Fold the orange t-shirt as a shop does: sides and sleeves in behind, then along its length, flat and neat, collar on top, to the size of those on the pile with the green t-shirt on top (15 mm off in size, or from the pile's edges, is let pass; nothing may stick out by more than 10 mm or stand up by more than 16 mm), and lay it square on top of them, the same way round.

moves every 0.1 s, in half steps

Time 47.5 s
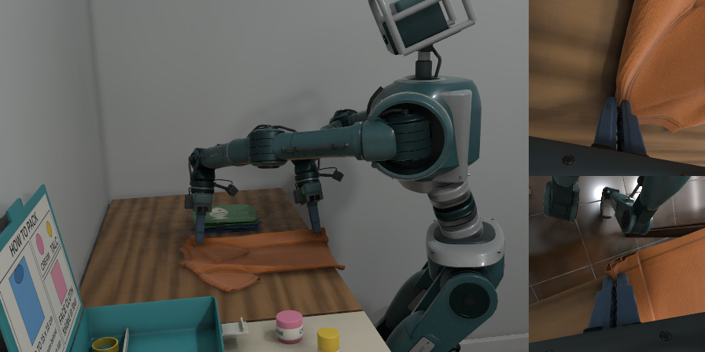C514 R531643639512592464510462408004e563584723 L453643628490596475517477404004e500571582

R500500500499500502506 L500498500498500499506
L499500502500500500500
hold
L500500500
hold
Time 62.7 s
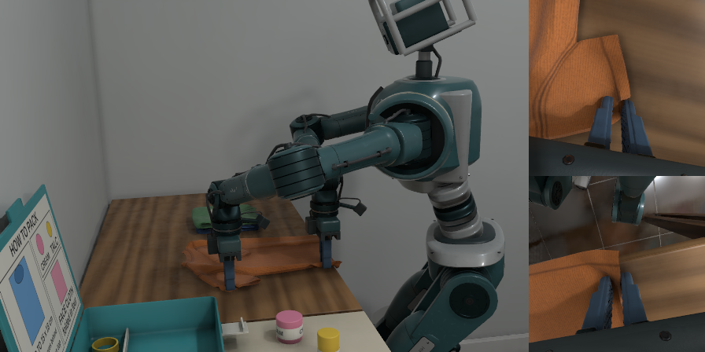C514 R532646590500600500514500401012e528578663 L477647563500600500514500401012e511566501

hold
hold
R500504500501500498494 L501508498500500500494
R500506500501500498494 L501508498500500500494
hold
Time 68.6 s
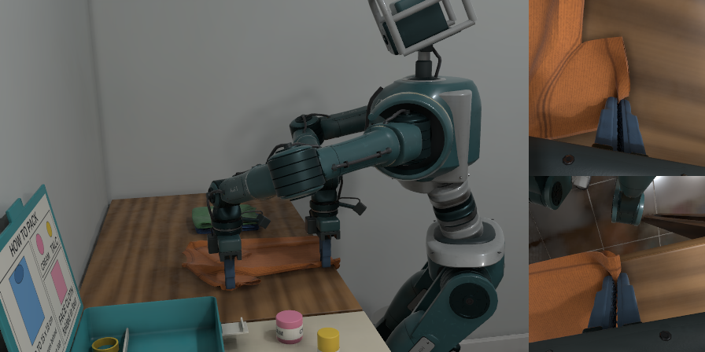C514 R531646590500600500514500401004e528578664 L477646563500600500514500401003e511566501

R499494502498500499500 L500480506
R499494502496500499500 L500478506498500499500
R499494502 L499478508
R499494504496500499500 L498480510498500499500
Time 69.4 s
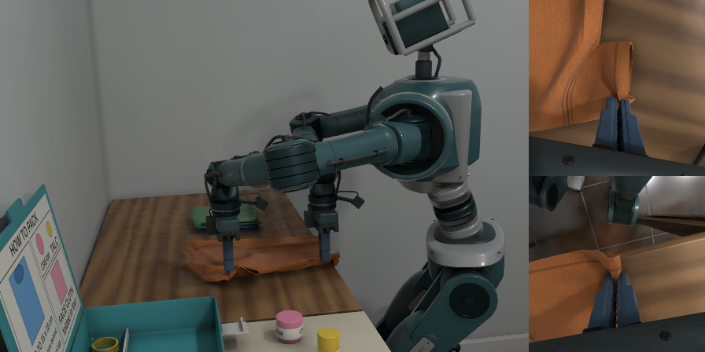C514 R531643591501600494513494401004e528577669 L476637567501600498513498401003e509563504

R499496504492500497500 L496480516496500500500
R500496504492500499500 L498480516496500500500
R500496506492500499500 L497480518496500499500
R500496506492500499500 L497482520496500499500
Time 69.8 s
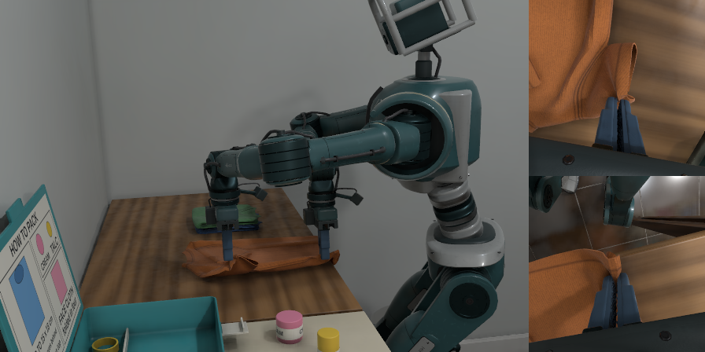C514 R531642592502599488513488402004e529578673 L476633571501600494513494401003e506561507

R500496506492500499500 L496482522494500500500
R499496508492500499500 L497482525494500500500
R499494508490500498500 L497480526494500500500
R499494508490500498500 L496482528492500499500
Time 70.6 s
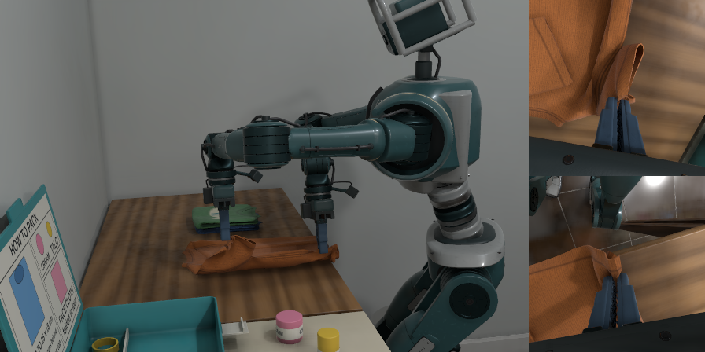C514 R531640596504596474513474404004e532580685 L474625583502599483513483402003e499557522

R499498508488500498500 L497494531490500498500
R499498508487500500500 L495498530490500498500
R499500508487500500500 L495502530490500498500
R499500508488500498500 L495506530490500498500
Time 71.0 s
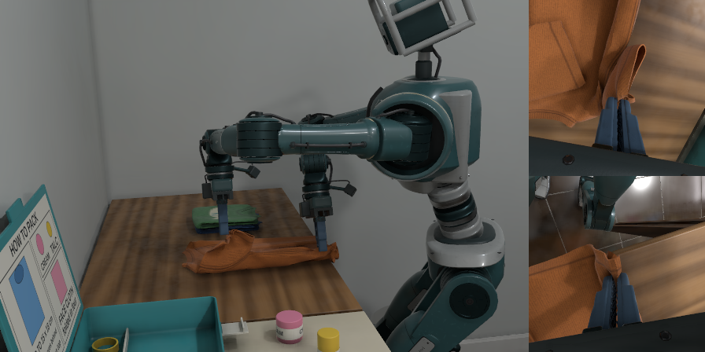C514 R530640598505594465513465407004e536582691 L473625589503597476513476404003e495557533

R497502508488500498500 L495508530490500498500
R498502506487502500500 L495510530490500498500
R500502506485502499500 L496510528487500500500
R499502508486500497500 L497510526487500500500
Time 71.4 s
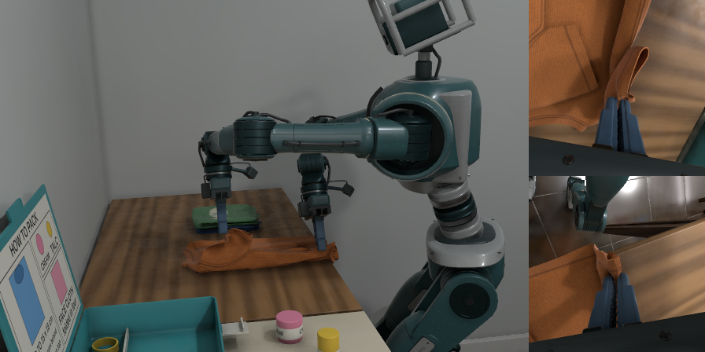C514 R530640599506590456512456411004e539585697 L472627596505595468513467406003e493558544

R500502506488500498500 L497512526490500498500
R499502504490500498500 L497514526490500498500
R500504504490500498500 L497512525489500500500
R498502506488500498500 L496512522489500500500
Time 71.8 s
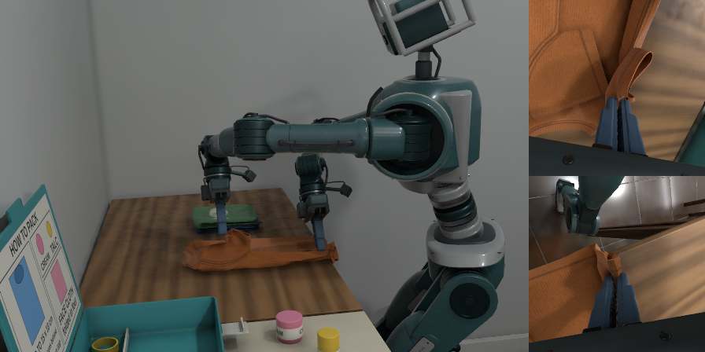C514 R530641600507586449511449415004e543587701 L471629601506592460512460409003e493560555

R500502504488500498500 L497512520490500498500
R499502504490500498500 L497514518492500499500
R499502504492500499500 L498514516492500499500
R499502502492500499500 L496514516492502499500
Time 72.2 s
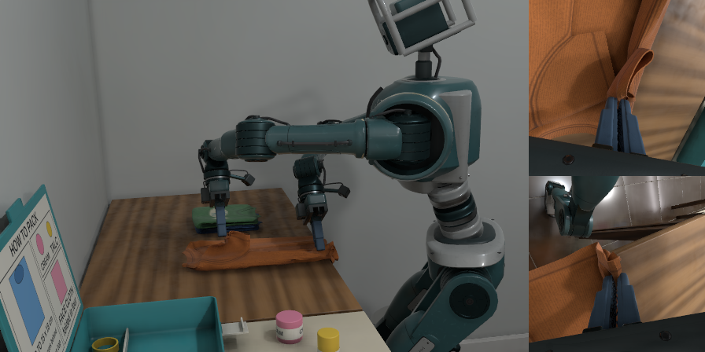C514 R530641601508582443511442419004e546589705 L470632605507588454512453412003e494563563

R501504503492500499500 L496516516492502499500
R501504503492500499500 L497516514492500499500
R499504504492500499500 L500516513492500499500
R499504504492500499500 L500516513492500499500
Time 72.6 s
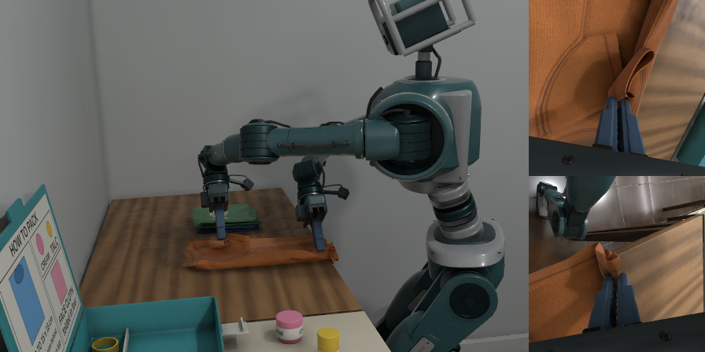C514 R530642602509578438510438422004e549591707 L470635609507585448511448415003e496566571

R499502502492500499500 L498516512492500499500
R499502502492500499500 L498516512494500500500
R499504502492500499500 L498516510494500500500
L498510506
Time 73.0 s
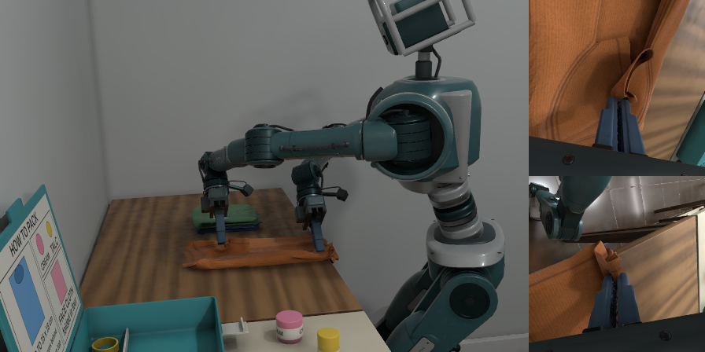C514 R529643603509574434510433426004e552593709 L469639611508582444511443418003e498570579

hold
L500500500
hold
hold
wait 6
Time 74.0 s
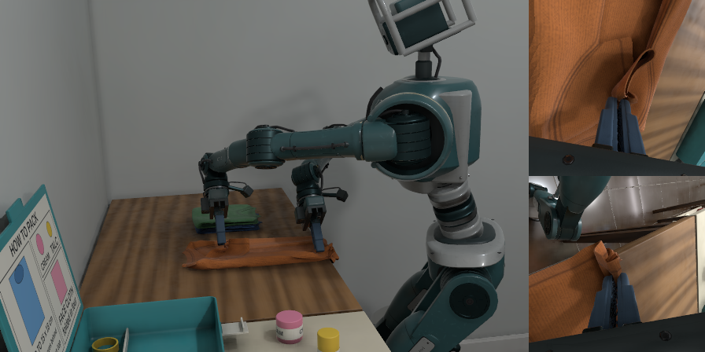C514 R529643603509574433510433427004e552594709 L469639611508582443511443419003e499571579

hold
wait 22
R500498500498500499500 L499504504498500499500
R502498501496500499500 L497508508496500499500
R502498501496500500500 L498510510494500500500
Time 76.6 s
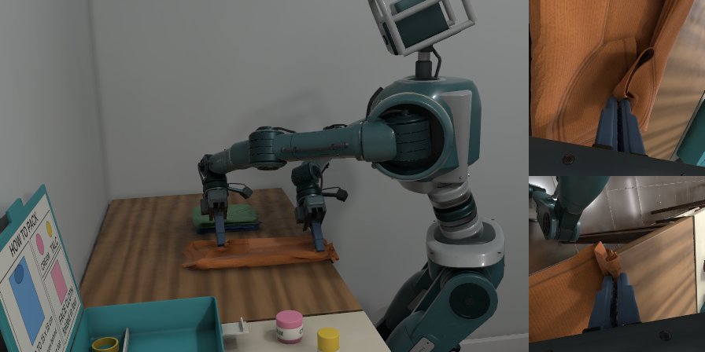C514 R530643603510573432510432428004e552594709 L469640612508581442511441420003e500572582

R500498500496500500500 L499508508494500500500
R500498500496500499500 L499510508496500500500
R500500500496500499500 L497510508496500500500
L498506506
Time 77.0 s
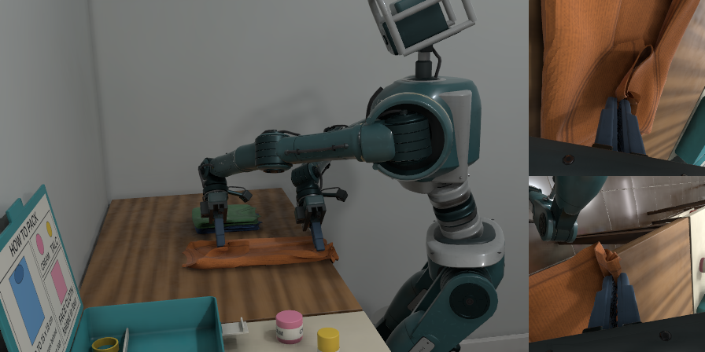C514 R530642603510571430510430430004e553594710 L469642614508579439511438422003e503575588

R500500500498500499500
hold
hold
hold
R501498498500500500514 L501498498500500500506
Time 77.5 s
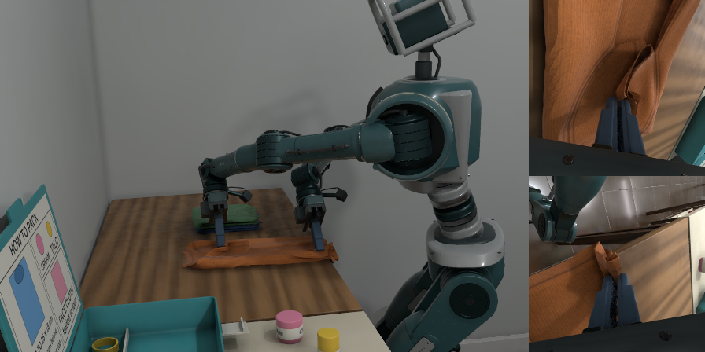C514 R530642603510571430509429430004e554595710 L469642614508579439511438422003e504575589

R501496496500500500512 L500496496500500500513
R501494496 L500496496
R501496496500500500509 L500496496500498500511
R500496496 L500496494
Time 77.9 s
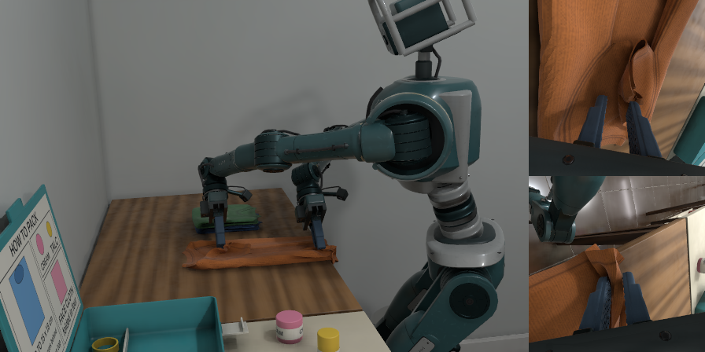C514 R530641602510571430510429430020e553594709 L469641613509579439511438422024e503575587

R500496496500500500516 L500496494500500500508
R500496496 L502496494
R501496496 L501496496
R501496496
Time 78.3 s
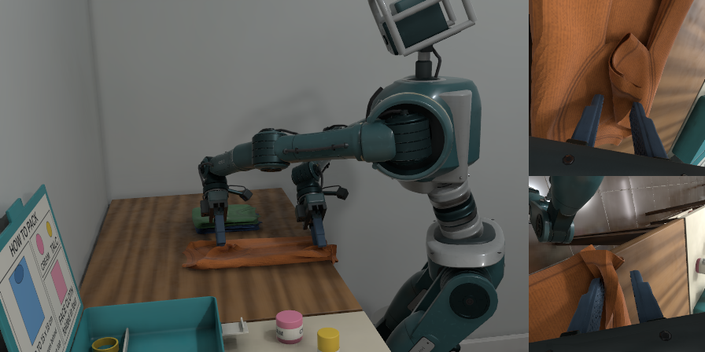C514 R530640601510571430510429430032e552594709 L469641612508579439511438422032e502574585

hold
hold
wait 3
R498498510 L499498508
R497496520 L497494518
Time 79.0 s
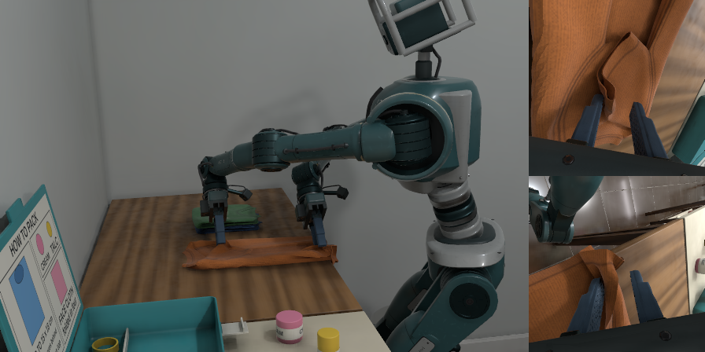C514 R530640601510571430510429430032e553594709 L469640613509579439511438422032e502574586

R497492525 L497492525
R498490523 L497490525
R497486520 L497486520
R497484518 L497482518
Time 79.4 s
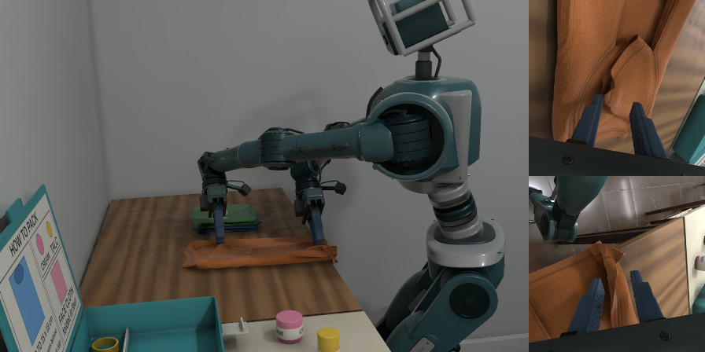C514 R529638606510571430510429430032e555592713 L468638618509579439511438422032e507575593

R497480518 L497478518
R498474516 L498476516
R498472512 L500474513
R499472508 L498472510
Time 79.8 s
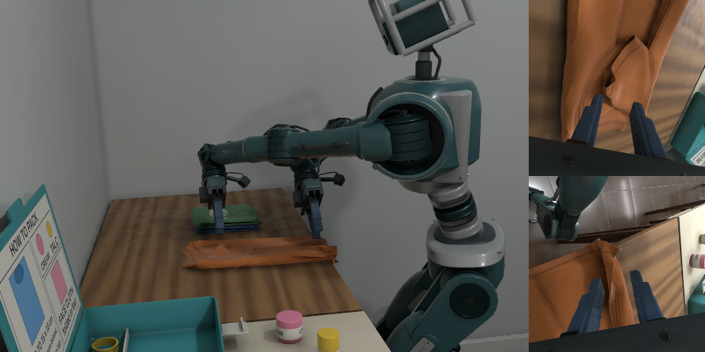C514 R529633610510571430510429430032e557589716 L468633621509579439511438422032e510574598

R498474506 L498472506
R500476504 L500474504
R501486503
R500496500 L500496500
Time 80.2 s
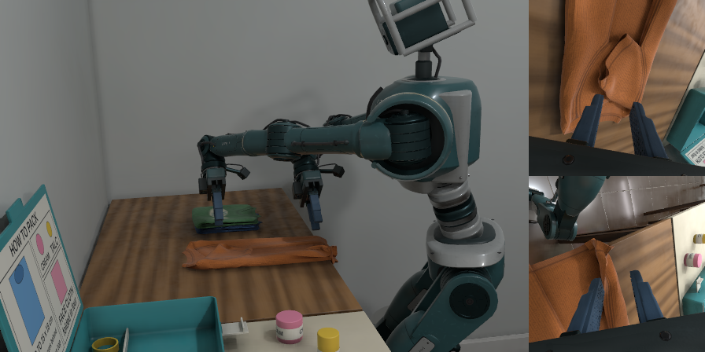C514 R529628611510571430510429430032e557587717 L468628622508579439511438422032e510571599

hold
hold
R501498498504506495500 L498498499504506495500
R502496494509510493500 L501496498509512493500e471476468
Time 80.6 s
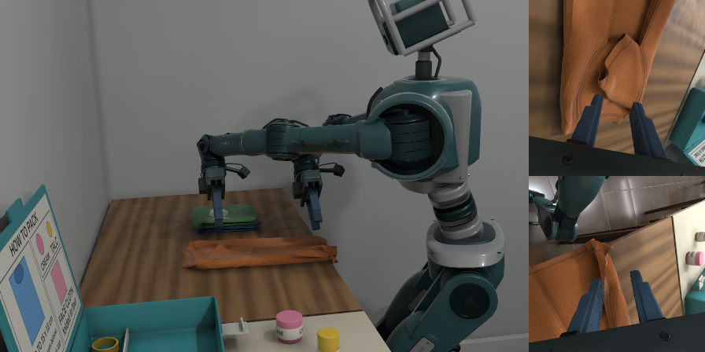C514 R529628611510572431506431428032e556587716 L468628622508580440507439421032e509571598

R503496492512512492500 L501496496509514493500
R503496492512514490500 L501498496509514493497
R502496494512514490500 L501498498510514491500
R502496494512514490500 L499496497510516491500
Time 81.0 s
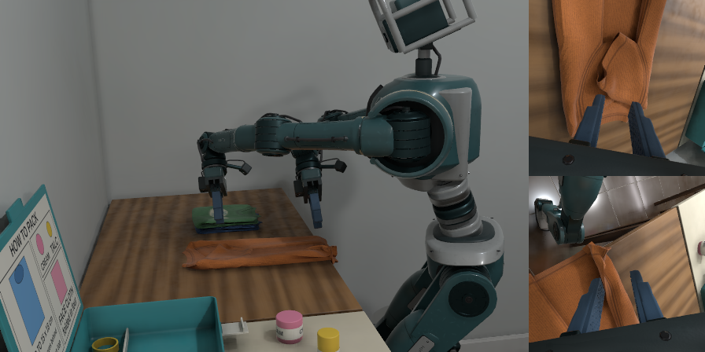C514 R529627609508577437494437422032e552583714 L468627621507583445495445416029e504566590

R504496495512514490500 L501498498512516492500
R505496493512516490500 L501498498512516492500
R503498492514518490500 L499498497510516491500
R503498492514518490500 L500498496510518491497
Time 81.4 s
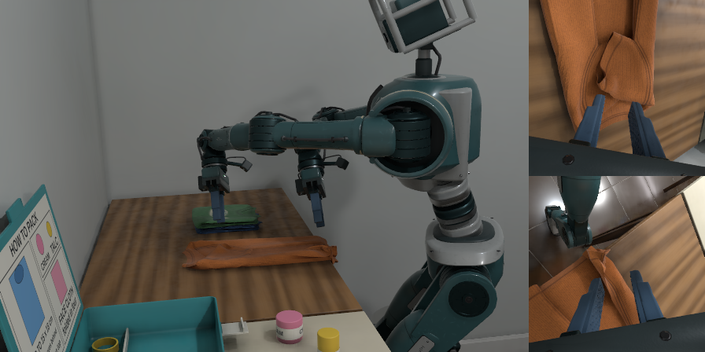C514 R530626607507583444479446418032e548580711 L468627621506587451481453414028e500564584

R503498492514518490500 L501498498512520492500e485484471
R503498492514518490500e474480478 L501498498512520492500
R505498493516520491500 L501498496512520492500
R503498492516520491503 L501498496512520492497
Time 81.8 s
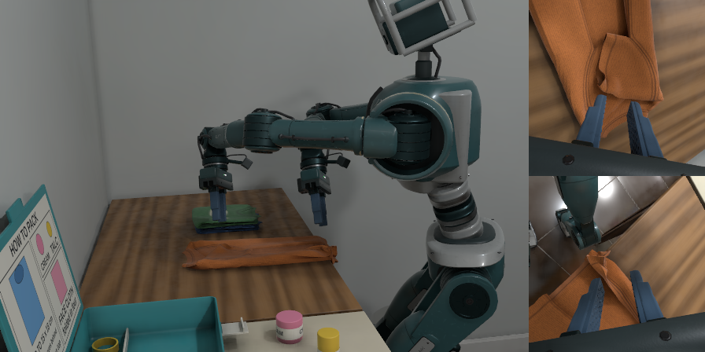C514 R531626606505588453464458417032e543576706 L468626620505591458465462414023e498561577

R503500491516520491500 L501500496512522492500
R503500491516522491500 L501500498512522492500
R503500491516522491500 L501500498512522492500
R505500491516522491500 L501500496510524491496
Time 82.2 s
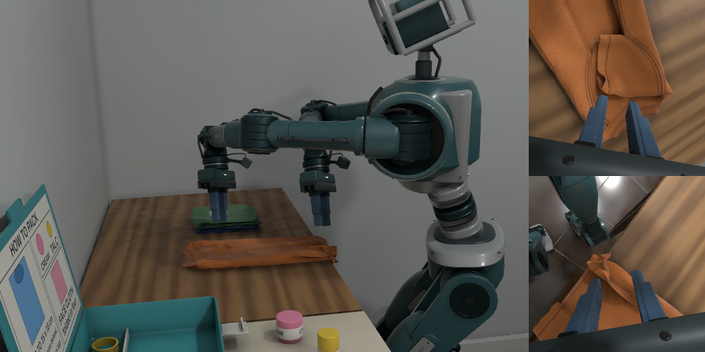C514 R532626604505593463448471420035e538573700 L468626619504594465449472419019e496561571

R505500491517522494500 L501500496510524491500
R505500491517522494500 L501500496512524492500
R505502491515522493500 L501502496512524492500
R503504491517524495500 L501504496511524493496
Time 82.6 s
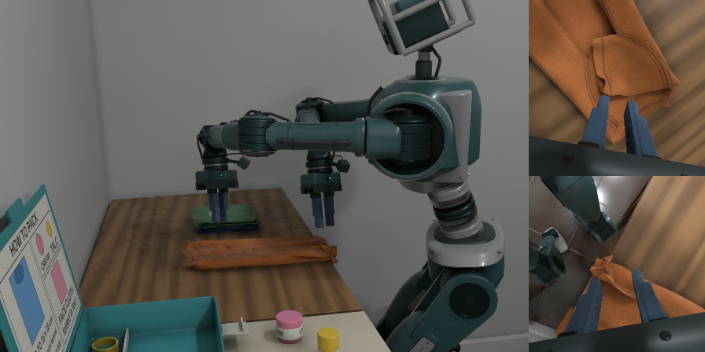C514 R533626602504596474433483427035e534570692 L469627619504596472433482428015e494561566

R503504492517524495500 L503504497508524495500
R505504491516522497500 L501502496510524495500e495496479
R505506491517522500500 L501504498510522495500
R503508492517522500500 L501504496510522495496
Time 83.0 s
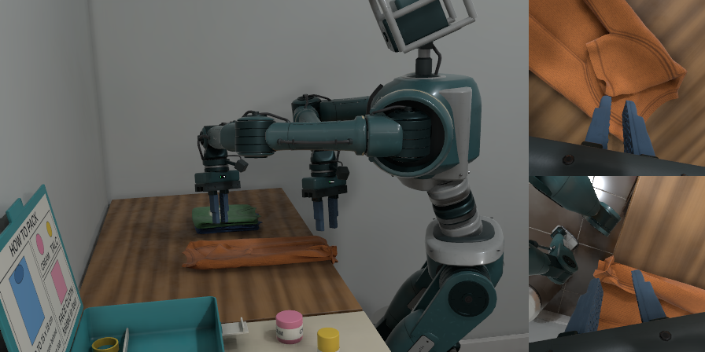C514 R534627600502599486421493439035e530566684 L469627618503598479421490440011e494560561

R503508492517522500500 L503508497510522497500
R503508492517524500500 L501506498510522497500
R505508493516522502500 L501506498510522497500
R505510493516520504500 L501506498509522499500
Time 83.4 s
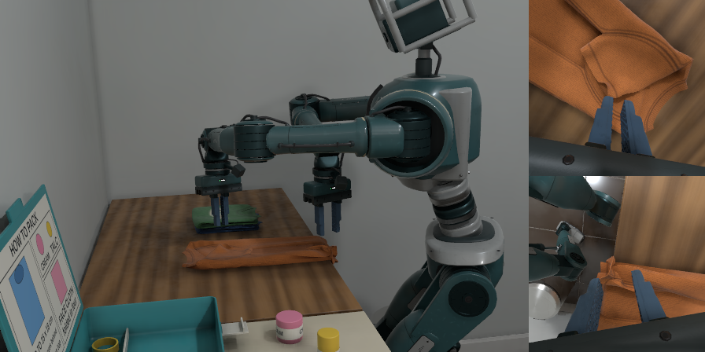C514 R535629598500600498412499452035e528565675 L469629618502599486412495454011e493562556

R503510492514520503500 L501506498509520499500
R502508494514520503500 L501506498509518499497
R504508495514518503500 L501506498507518498500
R504510495516518504500 L503506499506518500500
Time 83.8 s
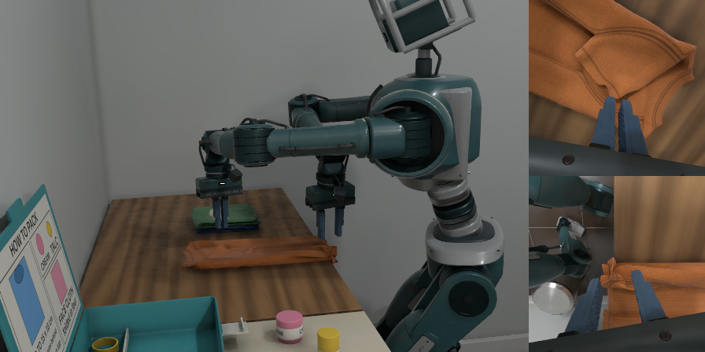C514 R535631597498600509406501466035e527564667 L470630617502600491406498466006e493563552

R502510494514518503500 L503508499508516501500
R502508494513516505500 L503508499508516501494
R502508494513516505500 L501506498506516500500e499496487
R504508495511516504500e500498466 L501506498506516500500
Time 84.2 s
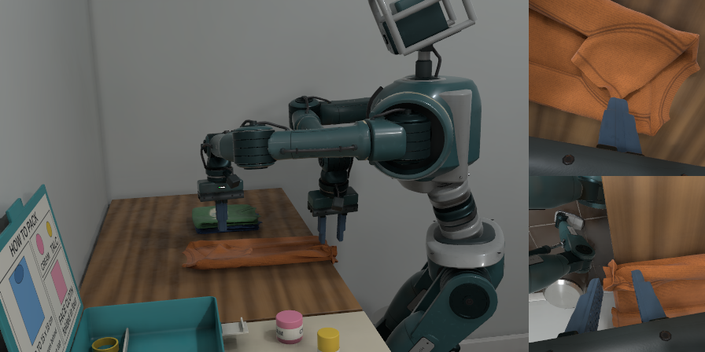C514 R536633596497598519402501478035e526565659 L470632617500600496402499478000e493563549

R503508497511516504500 L501506498506516500500
R501508496511514504500 L501504498506514500500
R501506496
R501502498502502501500
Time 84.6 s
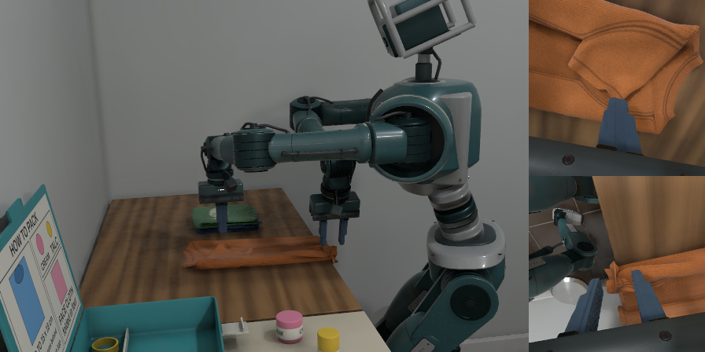C514 R536634595496597525401500486035e527564653 L470633617500600500401500486000e493564546

hold
hold
R499502504494500498500 L501504498
R497502508486500497500 L500508496
R498502510484500498500 L500510496
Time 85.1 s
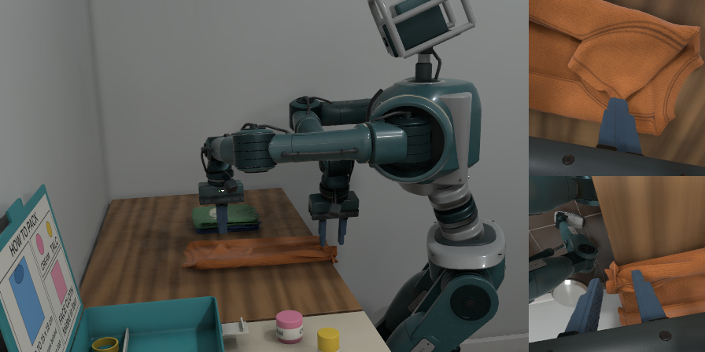C514 R536634596497598521401500486035e526564657 L470633616500600500401500486000e493565546

R498504510484500498500 L500510496
R499504508484500498500 L501510496
R497504508484500498500 L501510496
R497504508482500497500 L501510496
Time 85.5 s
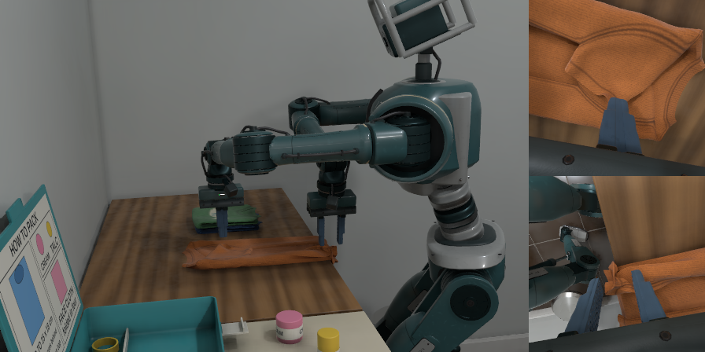C514 R536635598499600509401500486035e527566666 L470636615500600500401500486000e493566545

R497506508482500497500 L501510496
R499508508482500496500 L501512498
R498508506482500497500 L501514498
R499508504482500497500 L500514500
